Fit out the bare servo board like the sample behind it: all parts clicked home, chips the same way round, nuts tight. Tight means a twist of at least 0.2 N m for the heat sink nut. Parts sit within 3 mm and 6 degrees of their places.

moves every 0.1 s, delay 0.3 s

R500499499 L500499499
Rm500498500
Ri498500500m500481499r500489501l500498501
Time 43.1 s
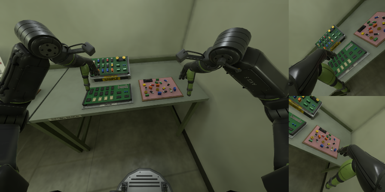C545 R547569338500600500501500600096t515488623i521606624m504606625r487607622l472604602e609559291 L439566343500600500501500400096t515512623i521394624m504394625r487393622l472396602e389568289 E500545

Ri496500500m500456485r500458494l502476507
Ri495500500m502445462r502437467l506446496
Rm502460457r503451448l507440468
Ri498500500m502484470l505463455
Rm501496488l501490465
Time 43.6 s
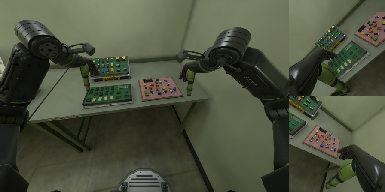C545 R547569338500600500501500600080t515488623i517606624m504560608r488561613l474575609e609559291 L439566343500600500501500400096t515512623i521394624m504394625r487393622l472396602e389568289 E500545

Rm500499494l500500486
Rm500500495r500500495l500501495
Rl501501497 B503502504
Rl501500498 B512508516
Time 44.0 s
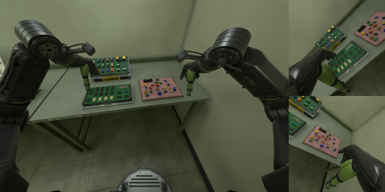C545 R547569338500600500501500600072t515488623i515605624m506543578r490540571l478538563e609559291 L439566343500600500501500400096t515512623i521394624m504394625r487393622l472396602e389568289 E500545

Rl500500499 B523516532
B532523546
B540529557
B546533565
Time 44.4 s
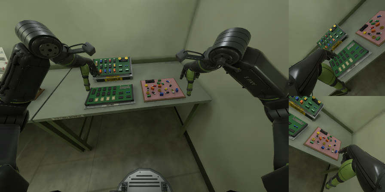C545 R546569339499600501501499600072t515488623i515605624m506544574r490540566l479539560e610559289 L438566344500600501501501400096t515512623i521394624m504394625r487393622l472396602e390568292 E500545

B548536568
B547536568
B544533565
B539529557
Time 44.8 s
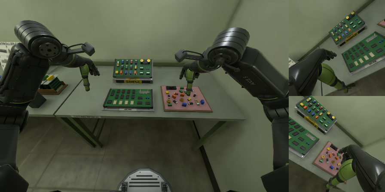C546 R546569338500600500501500600072t515488623i515606624m506544574r490540566l479539560e609559291 L439567343500600500501500400096t515512623i521394624m504394625r487393622l472396602e389568289 E500545

B532523546
B523516532
B512508516
hold
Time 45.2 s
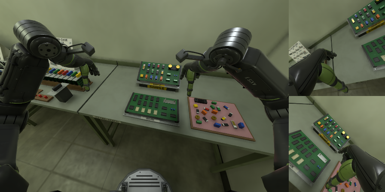C546 R547569337500600500501500600072t515488623i515606624m506544574r490540566l479539560e610559290 L439567342501600500501500400096t515512623i521394624m504394625r487393622l472396602e390567288 E500545

hold
hold
hold
hold
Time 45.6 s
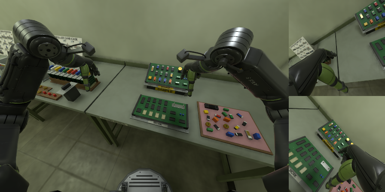C545 R547569337500600500501500600072t515488623i515606624m506544574r490540566l479539560e610559290 L439566342500600500500500400096t515512623i521394624m504394625r487393622l472396602e389567290 E500545

hold
hold
hold
hold
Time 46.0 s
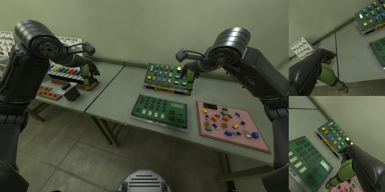C546 R547569338500600500501500600072t515488623i515606624m506544574r490540566l479539560e609559291 L439567343500600500501500400096t515512623i521394624m504394625r487393622l472396602e389568289 E500545

hold
E490502
E465505
E432510
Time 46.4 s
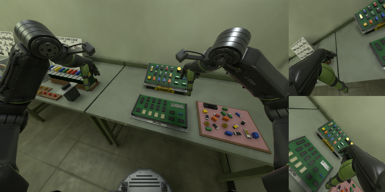C545 R547569338500600500501500600072t515488623i515606624m506544574r490540566l479539560e609559291 L439566343500600500501500400096t515512623i521394624m504394625r487393622l472396602e389568290 E500545

E404514
E391517
E397516
E421512
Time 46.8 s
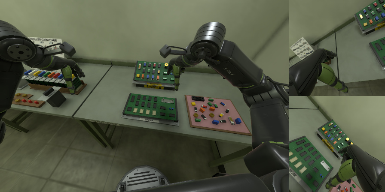C547 R520568347500600500478500597072t515488623i515606624m506544574r490540566l479539560e592558315 L414566326500600500524500403096t515512623i521394624m504394625r487393622l472396602e378567263 E486547

hold
hold
hold
hold
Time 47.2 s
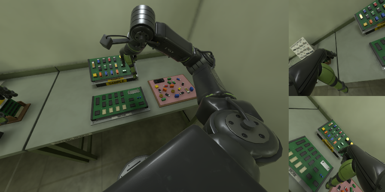C551 R475567347500600500442500582072t515488623i515606624m506544574r490540566l479539560e553557345 L384565288500600500559500419096t515512623i521394624m504394625r487393622l472396602e375566215 E464551

hold
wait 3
R500500498499500500500
R499501496497499501500
R498503493495499502500
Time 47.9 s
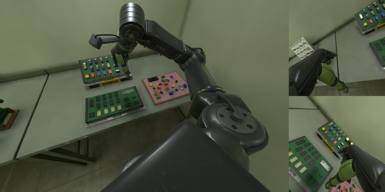C551 R473567346500600500441500581072t515488623i515606624m506544574r490540566l479539560e552557346 L384565286500600500560500420096t515512623i521394624m504394625r487393622l472396602e375566214 E464551

R497504491493499504500e505501499
R496504487491498505500e507501499
R495505484488498505500e507501499
R495505481485499506500e506502498
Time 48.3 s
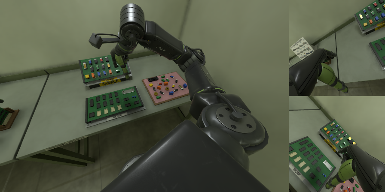C551 R472569344497600493440504580072t515488623i515606624m506544574r490540566l479539560e552558346 L384565286500600500560500420096t515512623i521394624m504394625r487393622l472396602e375566214 E464551

R494504478482499507500e508503498
R494503474480499508500e511503498
R494500472477500508500e512505498
R494495470474502509500e511503497
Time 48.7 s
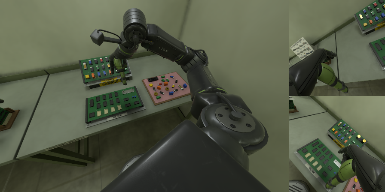C551 R469571335488595471437515576072t515488623i515606624m506544574r490540566l479539560e556559345 L384565286500600500560500420096t515512623i521394624m504394625r487393622l472396602e375566213 E464551

R495491470471503509500e513503496
R496486470468504509500e514503495
R496479472465506509500e515503495
R496473475462507508500e516503495
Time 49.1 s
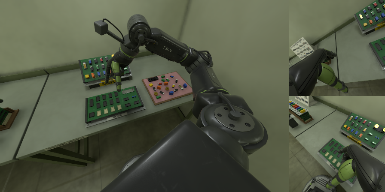C551 R465569321476575438435535568072t515488623i515606624m506544574r490540566l479539560e561560344 L384564286500600500560500420096t515512623i521394624m504394625r487393622l472396602e375566214 E464551

R497468480460508507500e515503495
R497461488458510507500e517502494
R498458497455512506500e517502493
R498455508453514505500e516501493
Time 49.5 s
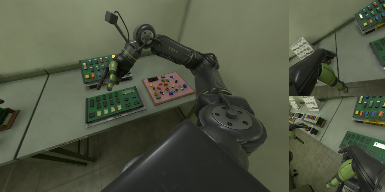C551 R462554308459520411436563544072t515488623i515606624m506544574r490540566l479539560e567561341 L384565286500600500560500420096t515512623i521394624m504394625r487393622l472396602e375566214 E464551

R499456519451515503500e518501492
R500459531449515502500e516500492
R502465543448516502500e517499491
R504474553447518501500e518500490
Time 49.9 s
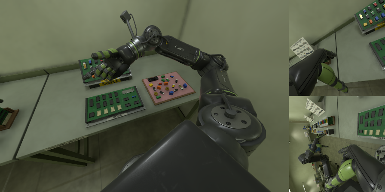C551 R461535313444464425437577511072t515488623i515606624m506544574r490540566l479539560e575561338 L384564286500600500560500420096t515512623i521394624m504394625r487393622l472396602e375566214 E464551

R507483561446518500500e517499490
R511495566446518499500e516498490
R515508568446519499500e515497490
R519520567447520499500
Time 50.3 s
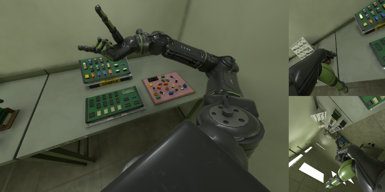C551 R462522338433427489432566468072t515488623i515606624m506544574r490540566l479539560e582561334 L384565286500600500560500420096t515512623i521394624m504394625r487393622l472396602e375566214 E464551

R524531563447520499500
R529539557448520499500
R532547548450520499500
R535552537452520499500
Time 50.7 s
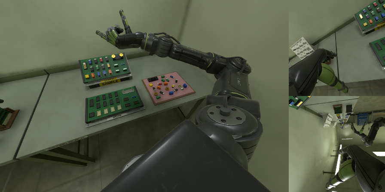C551 R470531370440450563420531449072t515488623i515606624m506544574r490540566l479539560e589559329 L383565286500600500560500420096t515512623i521394624m504394625r487393622l472396602e375566214 E464551

R537556526453519498500
R538555516455519498500
R538553507457519498500
R537549500459519499500
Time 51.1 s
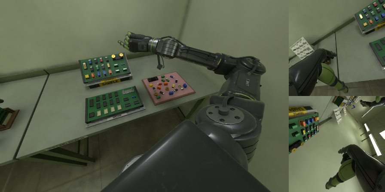C551 R487557389464512593407498464072t515488623i515606624m506544574r490540566l479539560e595555325 L383565286500600500560500420096t515512623i521394624m504394625r487393622l472396602e375566214 E464551

R535542495462518500500
R533535492466517501500
R530528490469516501500
R527523488471515501500
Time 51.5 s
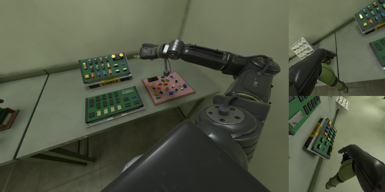C551 R504581390489566574401486498072t515488623i515606624m506544574r490540566l479539560e599553320 L383565287500600500560500420096t515512623i521394624m504394625r487393622l472396602e375566214 E464551

R524518487474514501500
R519514485477512501500
R516511485479511501500
R514508486482510501500
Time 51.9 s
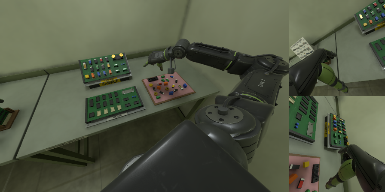C551 R517593384500592540404489526072t515488623i515606624m506544574r490540566l479539560e602551317 L383565287500600500560500420096t515512623i521394624m504394625r487393622l472396602e375566214 E464551

R511505488485508501500
R509502489487506501500
R507501491490505501500
R505500493493504501500e501495498
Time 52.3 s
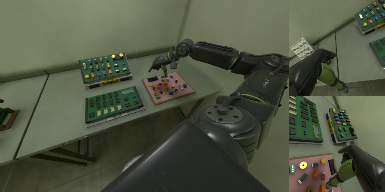C551 R523598377502600510410497544072t515488623i515606624m506544574r490540566l479539560e603549316 L383565287500600500560500420096t515512623i521394624m504394625r487393622l472396602e375566214 E464551

R503500495495502500500e501495499 Le499498498
R501499497498501500500e500498500
hold
hold
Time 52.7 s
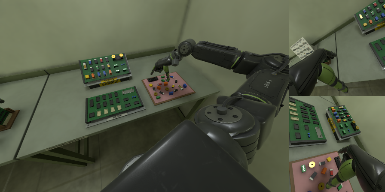C551 R525599374501600500412501548072t515488623i515606624m506544574r490540566l479539560e604548315 L383565287500600500560500420096t515512623i521394624m504394625r487393622l472396602e375566213 E464551

hold
hold
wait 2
R500498497
R500497497
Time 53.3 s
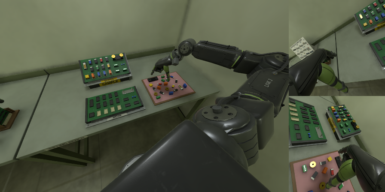C551 R525599374501600499412501548072t515488623i515606624m506544574r490540566l479539560e604548315 L383565287500600500560500420096t515512623i521394624m504394625r487393622l472396602e375566213 E464551

hold
hold
R500499499
R500500499t500505501i500495501 L499499497
R500504499t500512501i500489501 L492499490500499500500e498497488
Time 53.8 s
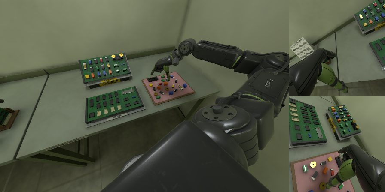C551 R525599373501600500412501548072t515488623i515606624m506544574r490540566l479539560e604548315 L383565287500600500560500420096t515512623i521394624m504394625r487393622l472396602e375566213 E464551

R500509499t500513501i500487501 L484500480500497500500e496492471
R499511498t500513500i500486500 L475500468500494500500e496485454
R499511498t500512500i500487500 L468499459500491499500e499487446
R500512498t500513500i500487500 L466499456501490499500e504492449
R500512499t500513500i500487500 L467499459500491500500e507492452
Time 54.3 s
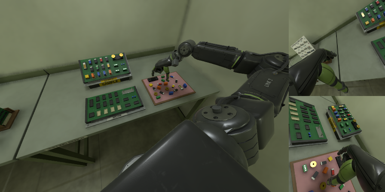C551 R525602373501600499412501548053t515500624i515593625m506544574r490540566l479539560e604548315 L379565281500600500562500422096t515512623i521394624m504394625r487393622l472396602e373562201 E464551

R500512500t500511500i500495500 L473500467500493500500e508492462
R500513500t500502500i500496500 L481499476500495500500e507494473
R500513500t500501500i500498500 L491499487e504497487
R501511500 Le501499496
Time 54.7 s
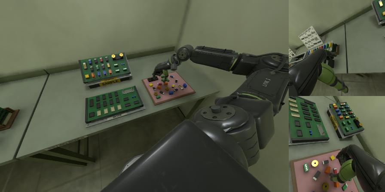C551 R525607374501600500412501548029t515516624i515576625m506544574r490540566l479539560e603549316 L364565263501600500573500431096t515512623i521394624m504394625r487393622l472396602e376558181 E464551

R501507499t501512498i501489498m500500498r500501498l500500498 L500500500
Rt500504499i500496499m500499500r500500499l501500500
Rt501512498i501489498m500500498r500500498l500500498
Rt499496501i499505501m500500501r500500501l500500501
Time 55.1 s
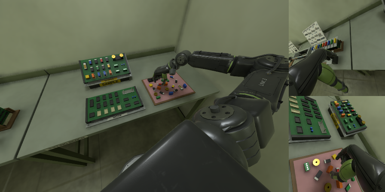C551 R525613374501600499412501548022t515521624i516571625m506544573r490540566l478539559e603550316 L361565259501600500575500433096t515512623i521394624m504394625r487393622l472396602e377557178 E464551

hold
Rm500500502
R500499500
R500499501
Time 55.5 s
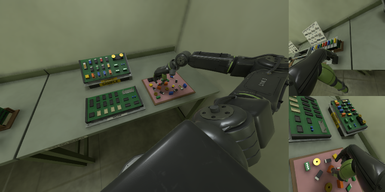C551 R525613374501600500412501548015t516525624i516568624m506543573r490540565l478539559e603550316 L360565259501600500575500433096t515512623i521394624m504394625r487393622l472396602e377557178 E464551

hold
hold
hold
R503504501
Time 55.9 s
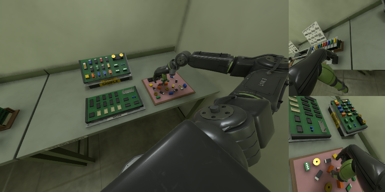C551 R525613374501600500412501548022t515521624i515572625m506543574r490540566l478539560e603550317 L360565259501600500575500433096t515512623i521394624m504394625r487393622l472396602e377557178 E464551

R505510503500501500500
R505513504
R504513503500501500500
R502514501
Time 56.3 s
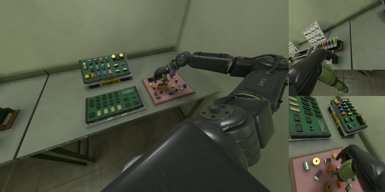C551 R526616375501600499413501549022t515521624i515572625m506543574r490540566l478539560e603550317 L361565259501600500575500433096t515512623i521394624m504394625r487393622l472396602e377557178 E464551

R501514500t500502500
R500513499t500506499i500496499m500500499r500500499l500500499
R500512499t500505500i500497500m500501500r499500500l501500500
R500508499t500504500i500497500m500501500
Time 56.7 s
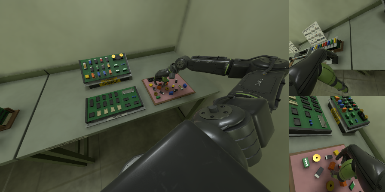C551 R527622376501600499413501550021t515521624i515572625m506543574r490540566l478539560e602552318 L360565259501600500575500433096t515512623i521394624m504394625r487393622l472396602e377557178 E464551

R500504500t500503501i499498501m500500501r500500501
Rt500503500i500497500
Rt500504500i500496500
Rt500501500i500495500
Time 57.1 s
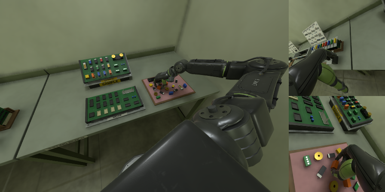C551 R527626376501600499413501550014t515527625i515569625m506544574r490540566l479539559e602553318 L360565259501600500575500433096t515512623i521394624m504394625r487393622l472396602e377557178 E464551

Rt500504499i500496499m500500499r500500499
R500497499t501508498i501493498m500500497r500500497l500500498
R501487499t501513496i502490497l500500497
R498475498500501500500t501512497m500500497r500500497
R488465491500504500500i501489497m500500497r500500497l501501497
R475462482500508500500m500500497r500500497
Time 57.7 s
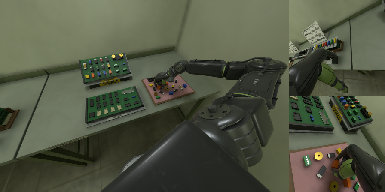C551 R527625375501600499413501549011t515529624i515567625m506544573r490540564l479539558e602552318 L360565259501600500575500433096t515512623i521394624m504394625r487393622l472396602e377557178 E464551

R462473472499511500500m500500497r500500497l501501498
R452486466499514500500m500500497r500500497l500500498
R448495464499517500500
R447498464500519500500m500500497r500501497l500500498
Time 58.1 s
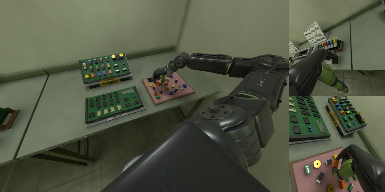C551 R517610369501600499419501559011t515529624i515567625m506544569r490540560l479540555e602552318 L360565259500600500575500433096t515512623i521394624m504394625r487393622l472396602e377557178 E464551

R448499464500519500500
R448498465500519500500m500500497l500501498
R448499464499518500500
R448500463499517500500m500501498r499501499l500501499
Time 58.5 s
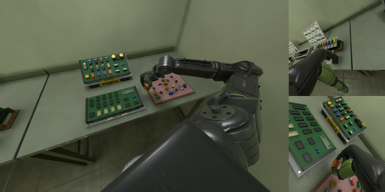C551 R494609353500600498437502578011t515529624i515567625m507544565r490541557l479540552e586568331 L361565259500600500575500433096t515512623i521394624m504394625r487393622l472396602e377557178 E464551

R450505464500515499500
R455510467500513499500e427515504
R471516477500509500500r500502499e455503501
R487519489e483503499
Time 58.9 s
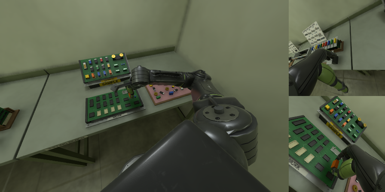C551 R473609339499600497457502590011t515529624i515567625m507544563r490542556l478541551e551584339 L361565259501600500575500433096t515512623i521394624m504394625r487393622l472396602e377557178 E464551

R498513497500501500500
hold
R501500500
hold
